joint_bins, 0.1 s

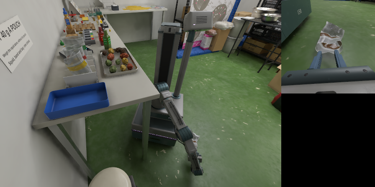R joints -35 104 17 52 20 80 16, 243 380 49, -92 0 -40, -7 99 15, 36. Torso joints 12. Base. Camera 894 36 1236, -73 -18 -66, -24 97 0

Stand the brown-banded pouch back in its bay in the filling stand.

127 127 129 134 129 122 127 83 128 128 128 128
